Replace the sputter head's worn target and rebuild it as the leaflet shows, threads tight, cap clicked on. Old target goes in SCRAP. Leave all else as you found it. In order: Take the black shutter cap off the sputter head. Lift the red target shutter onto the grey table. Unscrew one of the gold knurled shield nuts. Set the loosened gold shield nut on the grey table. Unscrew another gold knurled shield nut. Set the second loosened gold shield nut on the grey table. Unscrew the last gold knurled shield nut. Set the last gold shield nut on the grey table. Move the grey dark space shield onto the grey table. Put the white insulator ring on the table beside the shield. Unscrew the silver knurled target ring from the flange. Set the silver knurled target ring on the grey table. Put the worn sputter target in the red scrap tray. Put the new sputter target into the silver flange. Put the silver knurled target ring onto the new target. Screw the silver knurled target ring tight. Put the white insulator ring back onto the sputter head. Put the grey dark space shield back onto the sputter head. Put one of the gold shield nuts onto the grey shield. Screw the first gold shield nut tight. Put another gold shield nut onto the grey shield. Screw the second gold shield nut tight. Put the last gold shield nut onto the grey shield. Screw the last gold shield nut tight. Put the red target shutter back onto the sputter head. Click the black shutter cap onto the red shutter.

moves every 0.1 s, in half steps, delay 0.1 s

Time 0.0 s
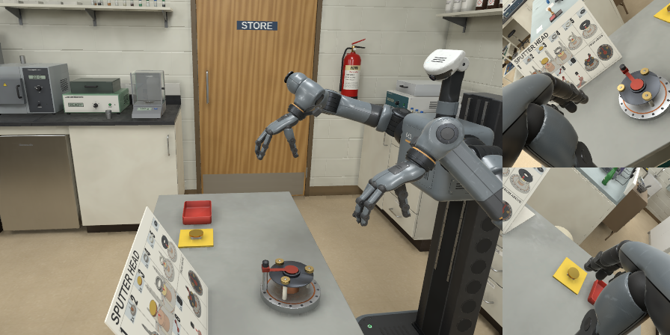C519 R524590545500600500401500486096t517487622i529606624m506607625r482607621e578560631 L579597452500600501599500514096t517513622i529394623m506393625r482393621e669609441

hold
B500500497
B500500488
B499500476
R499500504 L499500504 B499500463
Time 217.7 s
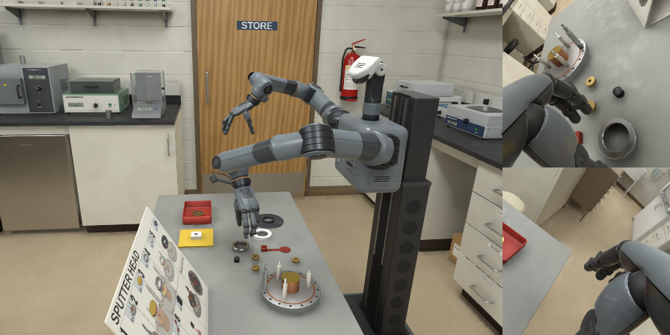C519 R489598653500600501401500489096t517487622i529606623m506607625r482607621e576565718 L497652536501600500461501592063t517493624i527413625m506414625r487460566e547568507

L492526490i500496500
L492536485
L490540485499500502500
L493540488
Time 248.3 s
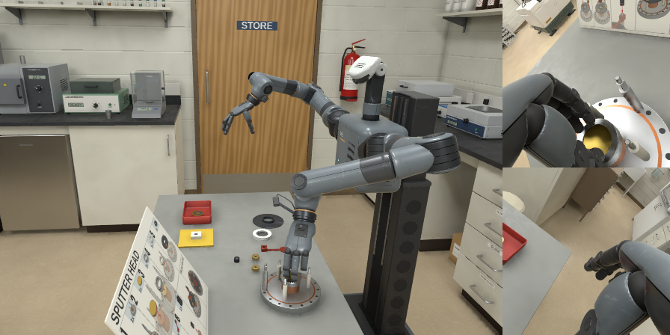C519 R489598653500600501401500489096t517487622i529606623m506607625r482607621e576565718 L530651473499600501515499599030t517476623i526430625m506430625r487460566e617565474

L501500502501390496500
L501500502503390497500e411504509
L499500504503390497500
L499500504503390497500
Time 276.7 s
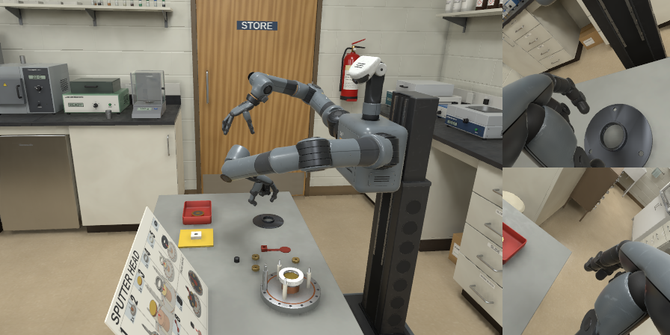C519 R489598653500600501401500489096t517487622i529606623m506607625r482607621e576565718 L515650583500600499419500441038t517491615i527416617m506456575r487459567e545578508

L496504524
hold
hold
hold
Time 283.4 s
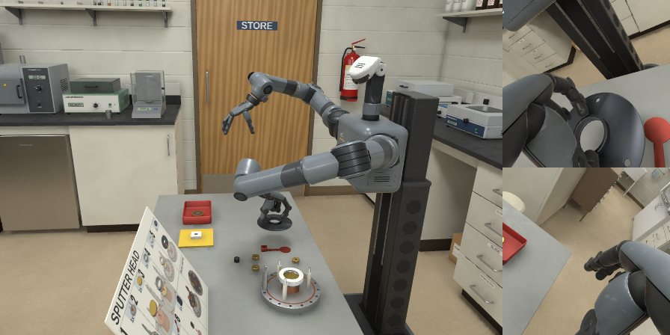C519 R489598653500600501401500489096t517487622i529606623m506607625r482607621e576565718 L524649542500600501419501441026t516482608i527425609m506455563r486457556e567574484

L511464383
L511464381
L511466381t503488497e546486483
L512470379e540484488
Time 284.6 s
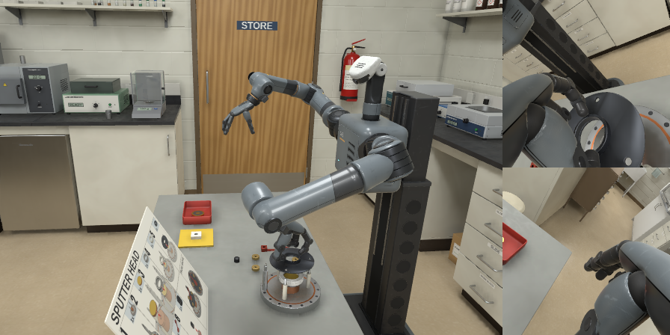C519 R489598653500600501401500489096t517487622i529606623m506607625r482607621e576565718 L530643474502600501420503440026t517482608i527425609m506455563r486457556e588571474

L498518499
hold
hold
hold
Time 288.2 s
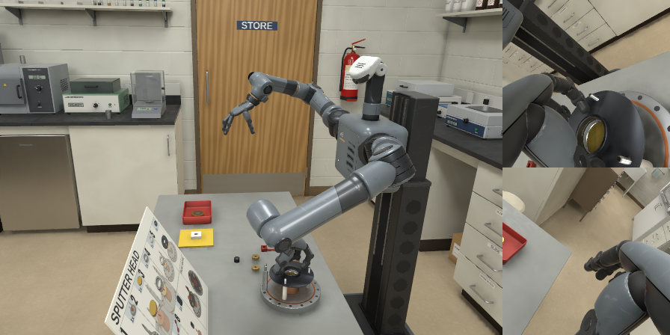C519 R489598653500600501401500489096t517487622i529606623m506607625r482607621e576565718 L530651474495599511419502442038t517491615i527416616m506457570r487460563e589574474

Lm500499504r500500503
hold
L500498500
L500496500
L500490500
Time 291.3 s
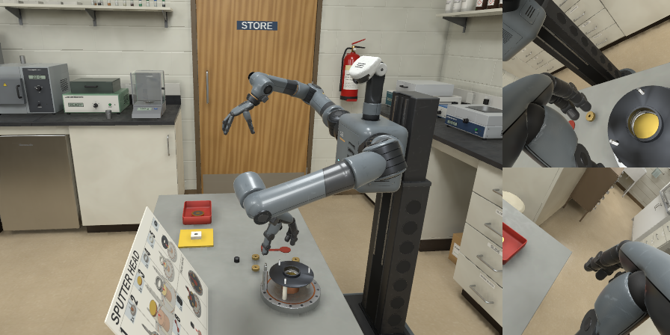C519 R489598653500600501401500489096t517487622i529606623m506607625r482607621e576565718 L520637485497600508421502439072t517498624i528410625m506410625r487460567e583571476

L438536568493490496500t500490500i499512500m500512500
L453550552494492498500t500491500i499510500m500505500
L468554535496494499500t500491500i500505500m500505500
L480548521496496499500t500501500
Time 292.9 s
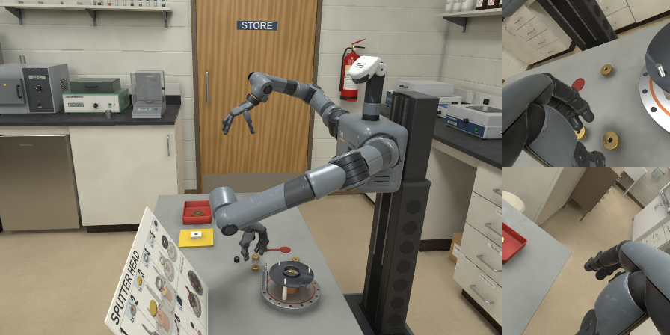C519 R489598653500600501401500489096t517487622i529606623m506607625r482607621e576565718 L505657502500600500426500432038t517480623i526426624m506426624r487460567e566581484

L510542494
L505536495
L503528497
L500516500e495500505
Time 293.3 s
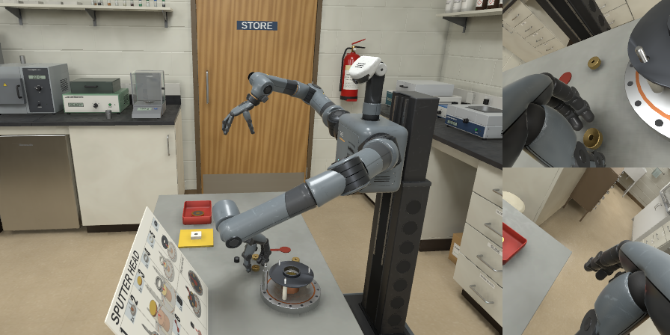C519 R489598653500600501401500489096t517487622i529606623m506607625r482607621e576565718 L507666501500600500427500432038t517480623i526426624m506426624r487460567e566585484

L500506500
L500502500
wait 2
Lt500495500i500504500m500504500
hold
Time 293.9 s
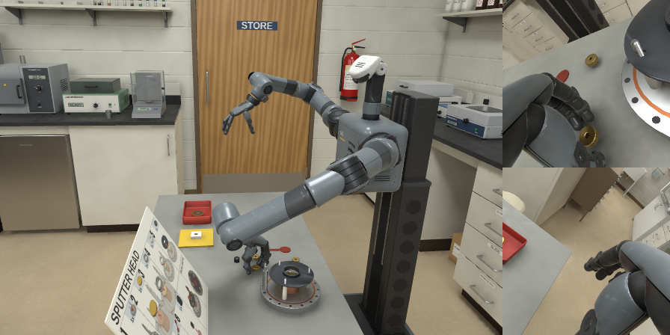C519 R489598653500600501401500489096t517487622i529606623m506607625r482607621e576565718 L507667501500600500427500432038t517480623i526426624m506427624r487460567e565585484

Lt500495500m500504500
Lt500496500i500504500m500504500
Lt500496500i500504500m500504500
Lt500496500i500504500m500504500
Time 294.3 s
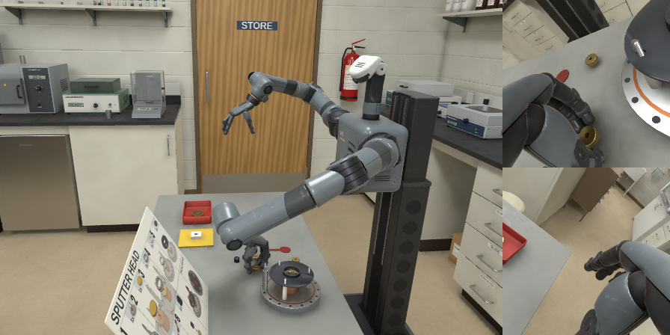C519 R489598653500600501401500489096t517487622i529606623m506607625r482607621e576565718 L507667501500600500427500432028t517476624i526431624m506432624r487460567e565585484

Lt500495500i500504500m500504500
Li500504500m500504500
Lt500495500i500504500m500504500
Lt500495500i500505500m500504500
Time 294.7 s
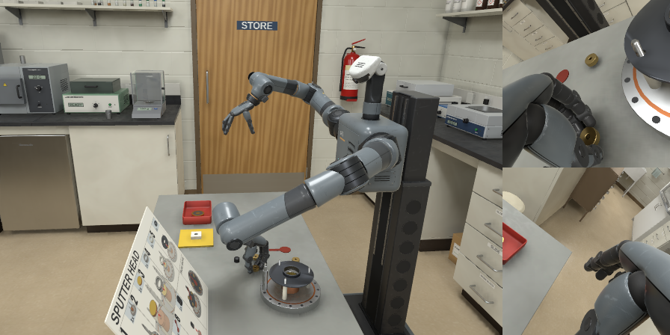C519 R489598653500600501401500489096t517487622i529606623m506607625r482607621e576565718 L507667501500600499427499432020t517473624i525435625m506437624r487460567e565585484

Lt500497499i500501500m500501500
Lt501491498i500503499m500503499r500500498
Lt501485495i500505498m500505497r500500497
Lt502483495i499507498m500506497
L502500501t502483495i499508497m500507497r500500497
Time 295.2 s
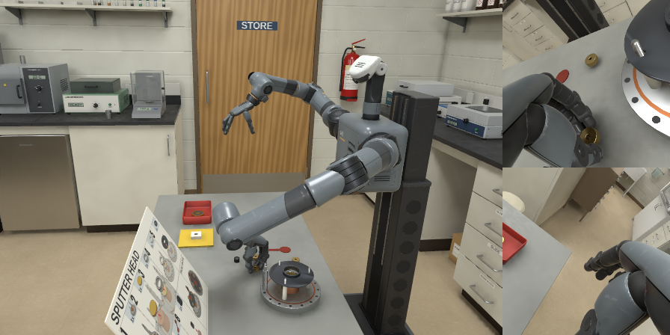C519 R489598653500600501401500489096t517487622i529606623m506607625r482607621e576565718 L507667501500600499427499432017t517471624i525436625m506438624r487460565e565585484

L502496501t502485496i499509498r500500497
L500488500t501487497i499508498m500506498
L500480500t501489497i499507498m500505498r500500497
L500472500
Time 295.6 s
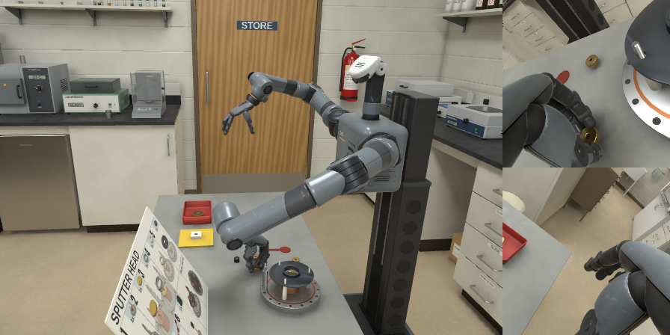C519 R489598653500600501401500489096t517487622i529606623m506607625r482607621e576565718 L507666501500600500427500432016t517470623i525436625m506438624r487460562e565584484

L500468500r500500497
L500474500i500506498
L499486502
Lr500499499
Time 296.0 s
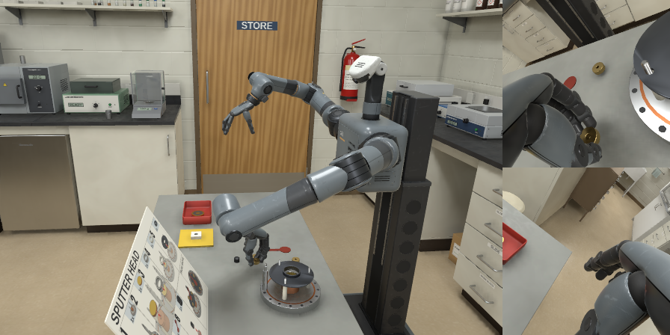C519 R489598653500600501401500489096t517487622i529606623m506607625r482607621e576565718 L507660501500600499427499432017t517470624i525437625m506438624r487460558e567581483

L500500500
hold
L503488497500488500500r500499499
L504464493502468501500
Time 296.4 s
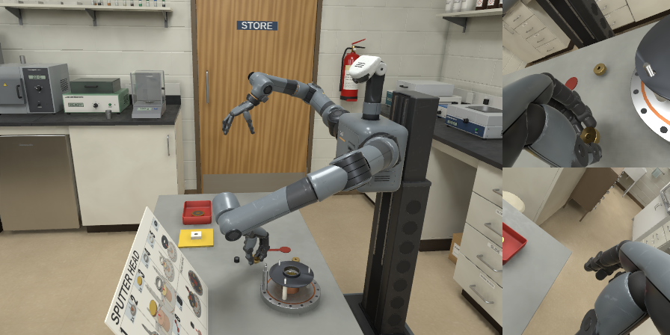C519 R489598653500600501401500489096t517487622i529606623m506607625r482607621e576565718 L507659501500600500427500431017t517470624i525436624m506438624r487459557e567581483

L508440486502444501500
L511426480501424498500
L514422473502410499500t502487496i499507498r500499500
L519432462502404499500t502486496i499508498m500506498
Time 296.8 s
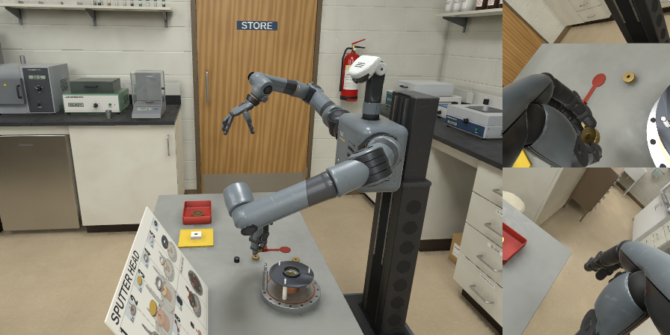C519 R489598653500600501401500489096t517487622i529606623m506607625r482607621e576565718 L509646498500600499466499406017t517470623i525436624m506438624r487458557e577576478

L526450449502402499500t502484496i499509498m500507498
L531472438502400499500
L535488433502400501500m500507497
L536496429500400500500i499509497
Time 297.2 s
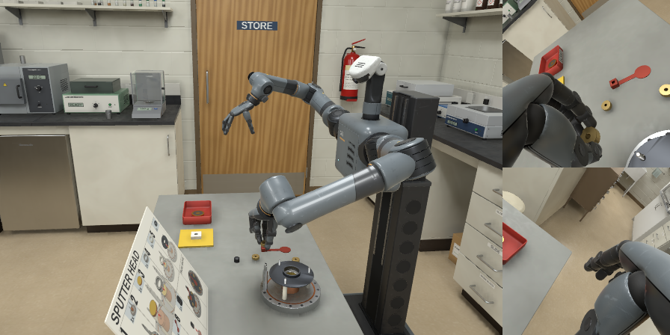C519 R489598653500600501401500489096t517487622i529606623m506607625r482607621e576565718 L515638484501600500548500412016t517470624i525436625m506438625r486457557e607568472

L538500427501402498500
L539500424502402499500e592486519
L536508427500410500500e576494518
L532522436500422500500e552492516
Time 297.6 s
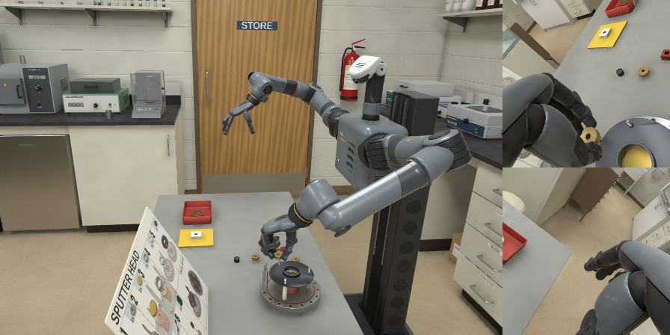C519 R489598653500600501401500489096t517487622i529606623m506607625r482607621e576565718 L522638470501600501591499458016t517470624i525437625m506439624r486457557e622564475

L523534454500446500500
L510538478500476500500
L502528494t501487496i499507498m500505498
Lt501489497i500506498m500504499
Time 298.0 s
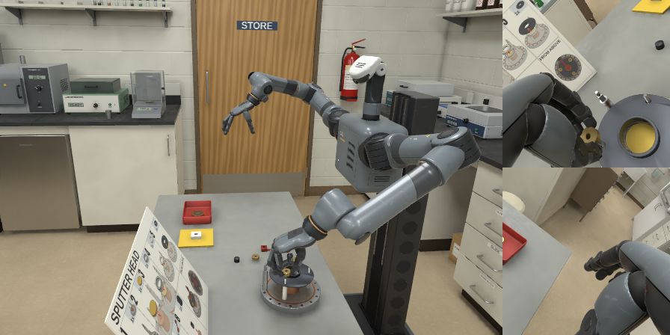C519 R489598653500600501401500489096t517487622i529606623m506607625r482607621e576565718 L526645462501600501599499490016t517470624i525437625m506439624r486457557e629563477

hold
L501500502m500504498
hold
L500502500498500499500
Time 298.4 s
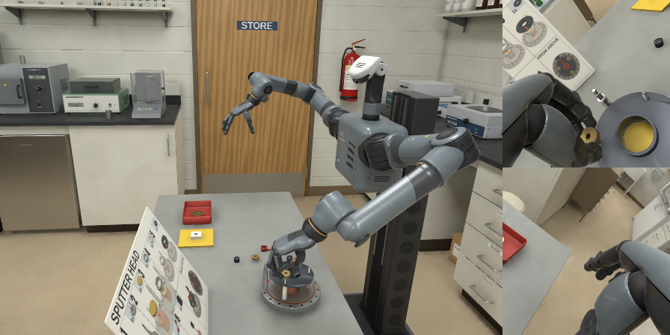C519 R489598653500600501401500489096t517487622i529606623m506607625r482607621e576565718 L526645463501600501599499489017t517470624i525436625m506438624r486457557e628563477

L500504500496500499500
L499504502
L499502502
L500504500
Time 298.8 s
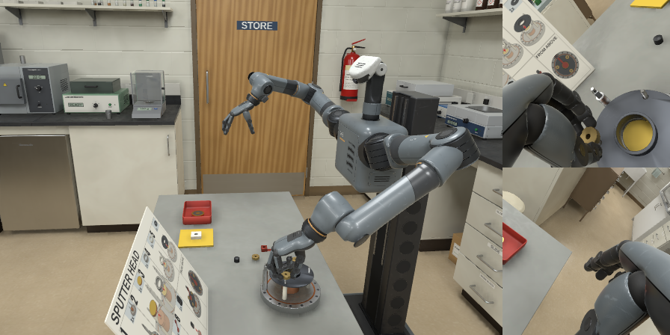C519 R489598653500600501401500489096t517487622i529606623m506607625r482607621e576565718 L526646463501600499599499489017t517470624i525436625m506438624r486457557e628563477

L500506500
L500504500
hold
hold
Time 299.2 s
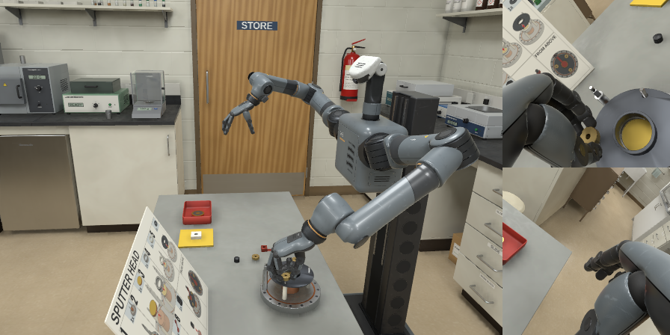C519 R489598653500600501401500489096t517487622i529606623m506607625r482607621e576565718 L526647463501600499599499489017t517470624i525436625m506438624r486457557e628563476

L502506501
L500510500t501490498m500504499
L500512500t501491498i500506499
L500510500500502500500t501492498
L500504500500510500500i500505499
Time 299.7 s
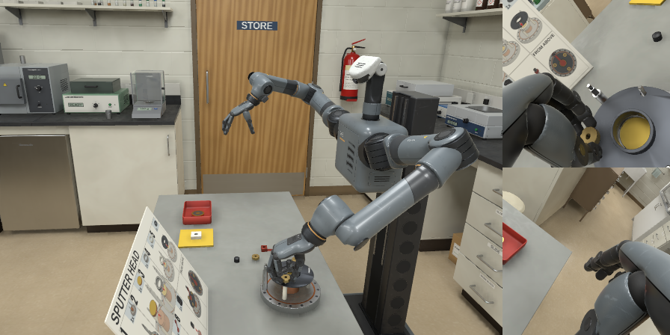C519 R489598653500600501401500489096t517487622i529606623m506607625r482607621e576565718 L526649463501600499599499489017t517470624i525436625m506438625r486457557e627564476

L502502501500522500500
L502502499500540500500t501490497i500506498
L502502499500558500500t500492498m500503499
L502502501500580500500t500491498m500504498
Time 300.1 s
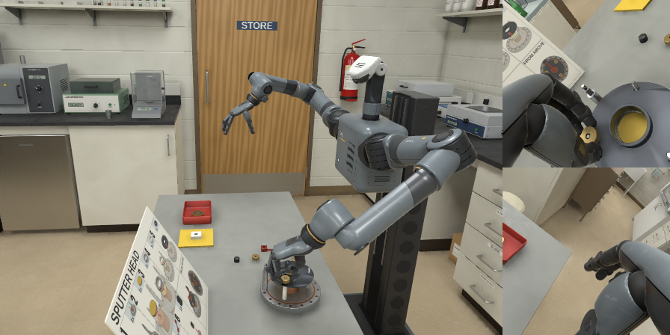C519 R489598653500600501401500489096t517487622i529606623m506607625r482607621e576565718 L526649463501600499596499473017t517470624i525436625m506438625r486457557e625565475

L500502500500598500500i499507498
L500502500500606500500t501490497m500505498
L500500500500606500500
L500500500498608499500
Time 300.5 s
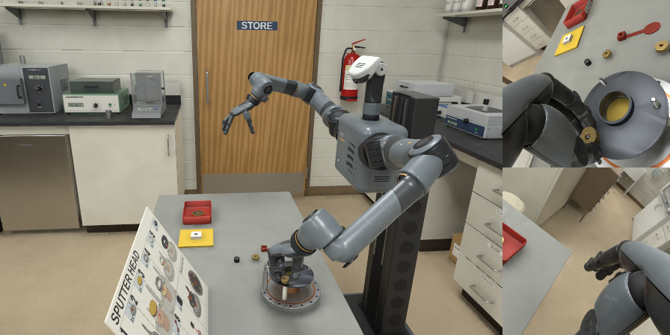C519 R489598653500600501401500489096t517487622i529606623m506607625r482607621e576565718 L526649462500600500557500418017t517470624i525436625m506438624r486457557e611568472

L500500500498608499500
L499500502498608499500e408522512
L499502502498606499500
L499502502496606499500
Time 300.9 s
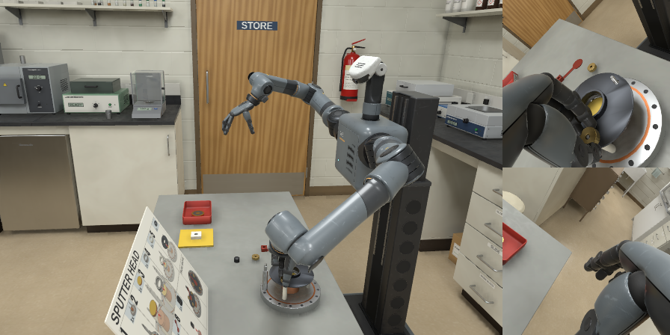C519 R489598653500600501401500489096t517487622i529606623m506607625r482607621e576565718 L526649462499600500481500402017t517471623i525437625m506439624r486457557e592574473

L499502504496606499500e442494522
L499502504496608499500
L499504504496608499500
L499504504496608499500
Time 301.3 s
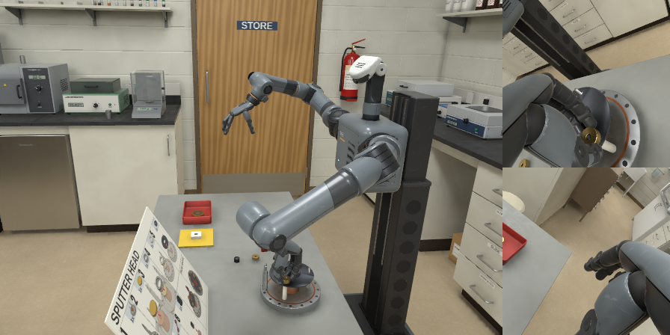C519 R489598653500600501401500489096t517487622i529606623m506607625r482607621e576565718 L525649462499600500416500445016t518471624i525437624m506440624r486457557e580573477

L499504504498608501500m500501500
L499504504498608501500
L499504504498608501500e528468497
L499502502498608501500
